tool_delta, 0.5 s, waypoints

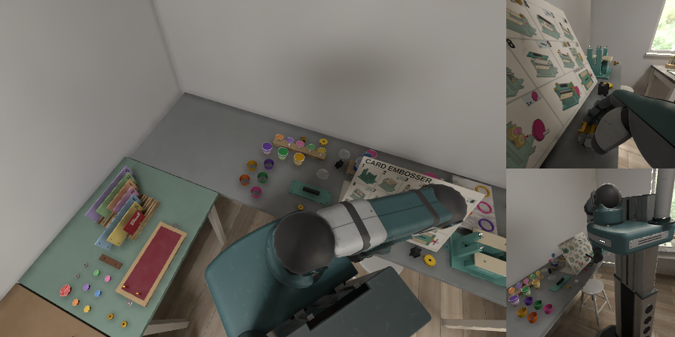R 515 997 277, 27 77 57, 92 -3 -39, 17, tips 15 31 123, 23 63 125, 7 64 124. Base. Head -28 58. Camera 1865, 0 85 53, 100 0 0

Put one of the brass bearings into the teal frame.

R512501486500500500484t501509498i499496499m499496499 B500500500
